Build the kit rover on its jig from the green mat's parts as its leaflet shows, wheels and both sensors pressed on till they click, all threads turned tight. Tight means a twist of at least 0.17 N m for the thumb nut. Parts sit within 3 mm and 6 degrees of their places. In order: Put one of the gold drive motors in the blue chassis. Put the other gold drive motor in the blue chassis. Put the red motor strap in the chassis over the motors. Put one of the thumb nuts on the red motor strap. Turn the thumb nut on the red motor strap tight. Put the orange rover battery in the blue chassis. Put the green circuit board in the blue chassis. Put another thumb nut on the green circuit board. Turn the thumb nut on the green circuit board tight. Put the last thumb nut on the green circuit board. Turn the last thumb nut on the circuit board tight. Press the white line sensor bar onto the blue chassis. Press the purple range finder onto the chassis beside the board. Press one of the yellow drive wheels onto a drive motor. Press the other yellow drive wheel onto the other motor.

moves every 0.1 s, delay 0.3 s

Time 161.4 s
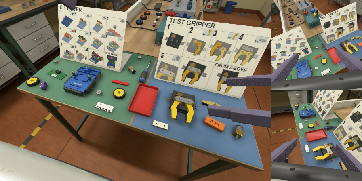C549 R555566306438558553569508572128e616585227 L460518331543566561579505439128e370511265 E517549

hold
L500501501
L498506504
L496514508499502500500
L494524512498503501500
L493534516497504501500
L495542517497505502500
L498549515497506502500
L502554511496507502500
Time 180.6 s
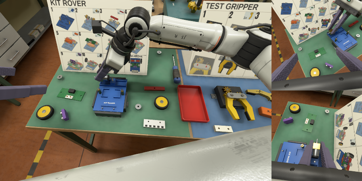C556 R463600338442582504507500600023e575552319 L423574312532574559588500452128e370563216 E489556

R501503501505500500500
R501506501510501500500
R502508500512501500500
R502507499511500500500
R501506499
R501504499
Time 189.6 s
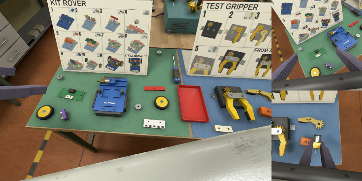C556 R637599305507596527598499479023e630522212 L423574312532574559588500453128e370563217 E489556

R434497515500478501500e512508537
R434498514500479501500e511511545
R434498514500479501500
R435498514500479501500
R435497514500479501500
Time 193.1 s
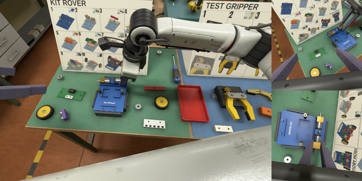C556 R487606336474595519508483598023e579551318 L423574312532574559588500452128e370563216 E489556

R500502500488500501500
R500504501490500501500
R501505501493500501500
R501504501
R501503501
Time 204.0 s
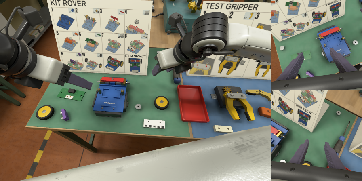C556 R529598343487588546596501526052e610550302 L454587319513591539595500469088e384564263 E489556

R558502485498536500500 L557519490486492501500e550472535
R558502483498536500500 L555518490486493501500e551484527
R557503482498536500500 L551517490487493500500e549498519
R557502480499536500500 L544514491489494499500
R557502477499536500500 L532509494492496499500
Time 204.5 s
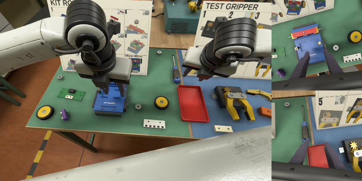C556 R561599336518589541591501459052e620548292 L485598316501599515599502484048e409547289 E489556

R556502476499535500500 L520506496496498499500
R555502475499535500500
R554502474499536501500 L502501499
R554502472499536501500
R553501472499535501500
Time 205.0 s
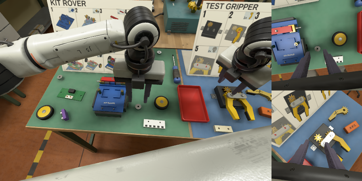C556 R592601324538590520544501410052e631542276 L503604312499600500600501492043e430547296 E489556

R549501474499532501500
R541501478500527500500 L500500500499500500500
R529501484500519500500e502492481
R518501490500512500500e501498489
R508500495
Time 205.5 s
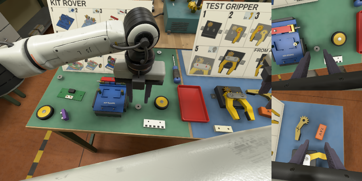C556 R621602310540591492480500402052e637531256 L503604312500600500600500492043e430547296 E489556

R502500499
R500500501500500500500
hold
L500503500
L500513500
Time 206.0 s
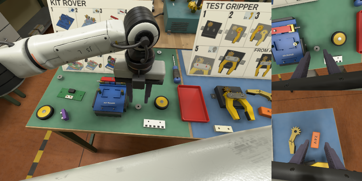C556 R628602306538591486465500406052e638529250 L503603312500600500600500492043e430547296 E489556

L500524501
L500528501501500500500
L500528500
L501523500
L500516500
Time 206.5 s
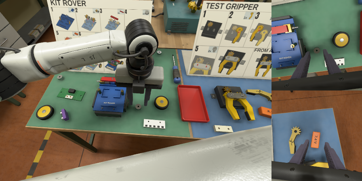C556 R628602306538591486465500406052e638529250 L503611312500600500600500493043e430550296 E489556

L500508500
hold
hold
L500499500500500500460
L500499500500500500460
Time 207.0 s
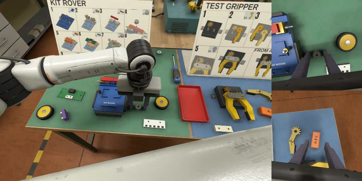C556 R628602306538591486465500406052e638529250 L503620312500600500600500492043e430555294 E489556

L500500500500500500460
hold
L500500500500500500490
L500500500500500500490
L500500500500500500490
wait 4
L500484500500499500500
L498466502500496500500
L493455506500486500500
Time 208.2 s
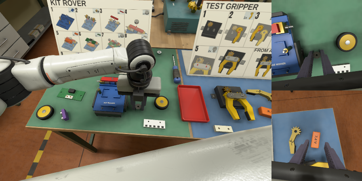C556 R628602306538591486465500406052e638529250 L503620312500600500600500492024e430555294 E489556

L487452511499476500500e492471503
L484461515499469500500e490468502
L482473517500466500500
L482482517500465500500
L482487517499464500500e489486498
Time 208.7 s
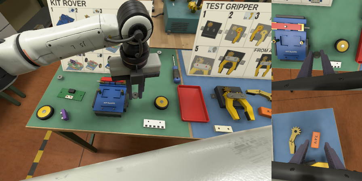C556 R628602306538591486465500406052e638529250 L499600316500600501598500519024e428545296 E489556

L482491517500465500500e488484497
L482492517500465500500e490488497
L482493517500465500500
L482494517500465500500
L482494517500465500500
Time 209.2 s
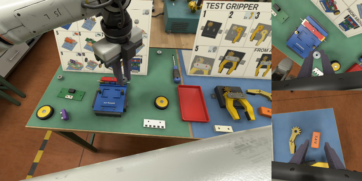C556 R628602306538591486465500406052e638529250 L490591324500600500569500572024e422535295 E489556

L482498517500465500500
L483508515501469501500
L486518512501475501500
L493522507500485500500
L498520503
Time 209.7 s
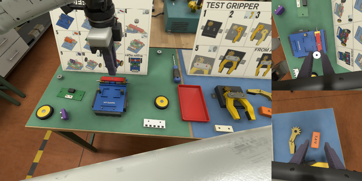C556 R628601306538591486465500406052e638529250 L479588335501600500502500600024e417532294 E489556

L500512500
hold
hold
L500500500
hold
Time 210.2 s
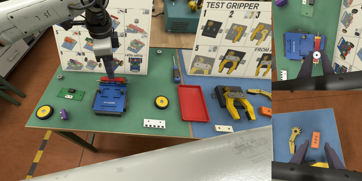C556 R628601306538591486465500406052e638529250 L476597337500600500484500599024e416537293 E489556

hold
L500505500
L500509500
L499509500
L499507500
L500506500
L501505500
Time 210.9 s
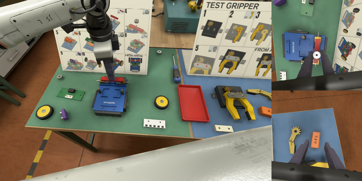C556 R628601306538591486465500406052e638529250 L476600337500600500484500599024e416538293 E489556

hold
hold
R500500500 L500502500499522500500
L500502500499544500500
L500502500500552500500
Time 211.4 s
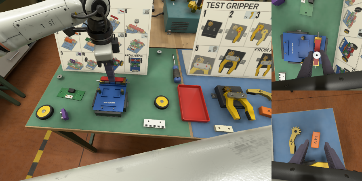C556 R628601306538591486465500406052e638529250 L476602337500600500484500599024e416539293 E489556

L500502500500553500500
L500502500500553500500
L500501500500553500500
L500501500500553500500
L501501500500553500500
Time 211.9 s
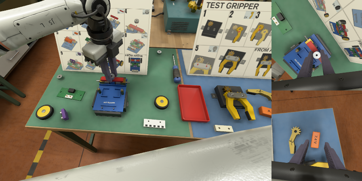C556 R628601306538591486465500406052e638529250 L476602337500600500562500579024e416539293 E489556

L501501500500553500500
L501501500500554500500
L501501500500554500500
L501501500500553500500
L500501500500552500500
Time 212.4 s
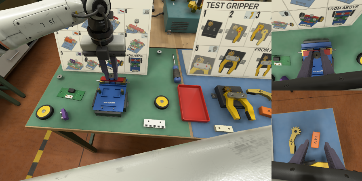C556 R628601306538591486465500406052e638529250 L476602337500600500599500490024e416538293 E489556

L500501500500553500500
L500501500500553500500
L500501500500552500500
L500501500500552500500
L500501500500553500500
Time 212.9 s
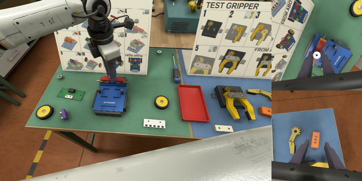C556 R628601306538591486465500406052e638529250 L476602337500600500544500410024e416538293 E489556

L500501500500553500500
L500501500500552500500
L500501500500552500500
L500501500500553500500
L500501500500553500500
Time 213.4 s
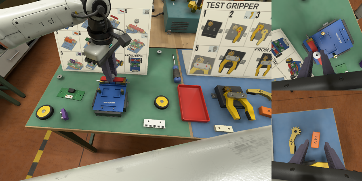C556 R628601306538591486465500406052e638529250 L476602337500600500448500415024e416537293 E489556

L500501500500552500500
L500501500500552500500
L500501500500553500500
L500501500500553500500
L500501500500549500500
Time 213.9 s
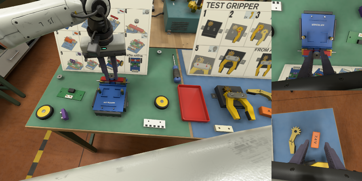C556 R628601306538591486465500406052e638529250 L476602337500600500400500498024e415537293 E489556

L500501500500530500500
L500501500500510500500
hold
hold
L500501500500499500510
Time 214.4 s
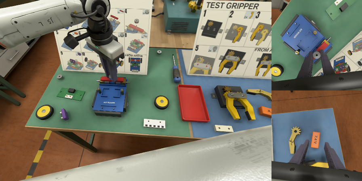C556 R628601306538591486465500406052e638529250 L476602337500600500427500569024e415537293 E489556

L500502500500498500500
L500502500500493500500
L500502500500484500500
L500501500500468500500
L501499500500453500500
L501499500500446500500
L500500500500445500500
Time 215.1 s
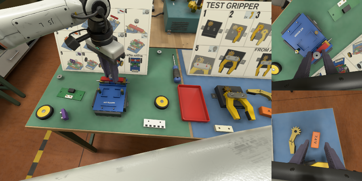C556 R628601306538591486465500406052e638529250 L476603337500600500420500560034e415537293 E489556

L500500500500446500500
L500500500500446499500
L500500500500445499500
L500500500500445500500
L500500500500446500500
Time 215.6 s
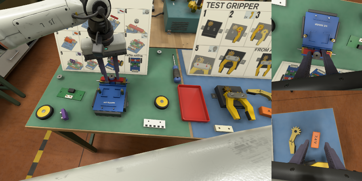C556 R628601306538591486465500406052e638529250 L476602337500600500406500467034e416537293 E489556

L500500500500446500500
L499500500500445500500
L500500501500445500500
L500500501500446500500
L500500500500446500500
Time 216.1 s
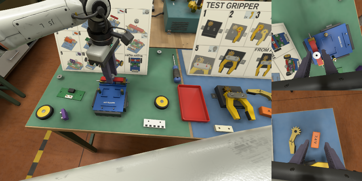C556 R628601306538591486465500406052e638529250 L476602337500600500481500402034e415538293 E489556

L500500500500445500500
L500500500500445500500
L500500500500446500500
L500500500500446500500
L500500500500446500500
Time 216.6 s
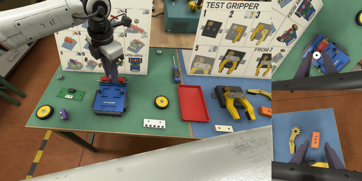C556 R628601306538591486465500406052e638529250 L476602337500600500576500435034e416538293 E489556

L500500500500445500500
L500500500500445500500
L500500500500446500500
L500500499500446500500
L500500499500445500500
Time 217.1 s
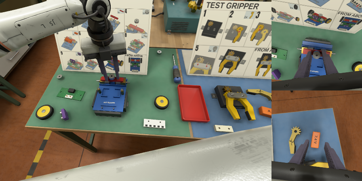C556 R628601306538591486465500406052e638529250 L476602337500600500595500533034e416539293 E489556

L500500500499445500500
L500500500499450500466
L500500500500470500500
hold
L500500500500505500500
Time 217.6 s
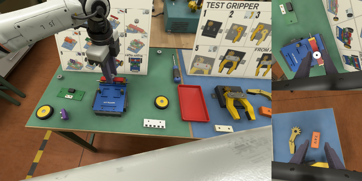C556 R628601306538591486465500406052e638529250 L476602337500600500519500598034e416540293 E489556

L500500500500515500500
L500500500500532500500
L500500500500547500500
L500500500500553500500
L500500500500554500500
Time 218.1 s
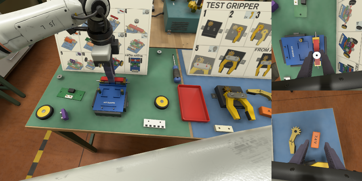C556 R628601306538591486465500406052e638529250 L476602337500600500503500600024e416540293 E489556

L500500500500555500500
L500500500500555500500
L500500500500555500500
L500500500500554500500
L500500500500554500500
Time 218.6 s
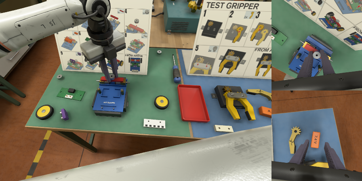C556 R628601306538591486465500406052e638529250 L476602337500600499585500553024e416539293 E489556

L500500500500555500500
L500500500500555500500
L500500500500555500500
L500500500500554500500
L500500500500554500500
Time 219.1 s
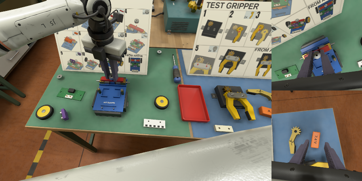C556 R628601306538591486465500406052e638529250 L476602337500600500588500453024e416539293 E489556

L500500500500555500500
L500500500500555499500
L500500500500554499500
L500500500500554500500
L500500500500555500500
